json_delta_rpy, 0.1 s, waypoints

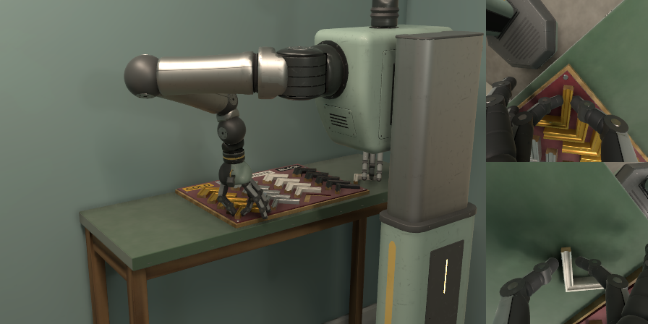R 422 -365 22, -1 4 -100, -70 71 4, 23, tips 0 -21 145, 23 102 129, 0 19 146, -23 103 129. L 359 214 34, -1 -7 -100, 71 70 -6, 8, tips 0 14 144, 23 -77 145, 0 -12 146, -23 -79 145. Base. Camera -981 1088 636, 80 -53 -28, -56 -83 -1

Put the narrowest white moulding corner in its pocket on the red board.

{"right": {"position": {"x": 0.2, "y": 0.5, "z": 0.4}, "rotation": {"roll": 0.0, "pitch": 0.0, "yaw": -0.5}, "grip": 0.13, "thumb": {"thumb_x": 0.0, "thumb_y": 4.0, "thumb_z": 0.0}, "index": {"index_x": 0.0, "index_y": -0.7, "index_z": 0.6}, "middle": {"middle_x": 0.0, "middle_y": -4.0, "middle_z": 0.0}, "ring": {"ring_x": 0.0, "ring_y": 0.1, "ring_z": -0.1}}, "left": {"position": {"x": 0.4, "y": 0.0, "z": -0.7}, "rotation": {"roll": 0.0, "pitch": 0.1, "yaw": 0.0}, "grip": 0.00, "thumb": {"thumb_x": 0.0, "thumb_y": -4.5, "thumb_z": -2.0}, "index": {"index_x": 0.0, "index_y": -0.5, "index_z": -0.1}, "middle": {"middle_x": 0.0, "middle_y": 8.5, "middle_z": -3.5}, "ring": {"ring_x": 0.0, "ring_y": 0.1, "ring_z": 0.1}}, "base": {"forward": 0.1, "left": 0.0, "turn_left": 0.0}}
